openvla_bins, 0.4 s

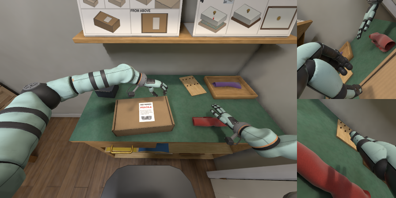R 351 119 522, -10 38 92, 3 -92 39, 25, tips 47 87 63, 22 120 81, 4 129 86. L 62 -26 520, 39 56 73, -92 27 29, 29, tips 12 -19 104, 18 -60 105, 3 -60 105. Base. Head 0 43. Camera 537, 0 -62 -79

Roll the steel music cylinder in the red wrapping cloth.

125 147 142 158 106 151 80 128 128 128 128 128 128 128 128 128 128 128 128 128 128 128 91 128 128 128 128 128 128 128 128 128 128 128 128 128 128
